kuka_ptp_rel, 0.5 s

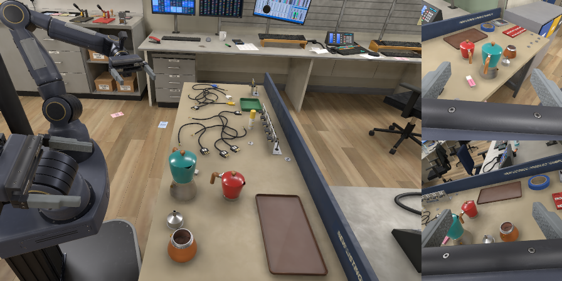R joints 21 -68 -28 125 15 50 134, 171 -409 313, 95 -14 -27, -20 -95 -23, 110. L joints -16 -13 -14 124 58 60 80, 339 74 297, 28 -92 -27, -95 -30 5, 110. Torso joints 423. Base. Camera 256 -822 638, 32 76 -56, 93 -36 5

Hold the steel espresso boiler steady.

R: PTP_REL {A1 -0.05, A2 0.05, A3 -0.04, A4 -0.01, A5 0.01, A6 -0.05, A7 -0.02}
L: PTP_REL {A1 -0.02, A2 -0.03, A3 0.05, A4 0.02, A5 -0.01, A6 -0.05, A7 0.04}
SET_base({forward -21.6, left -141.9, turn_left 4.98})
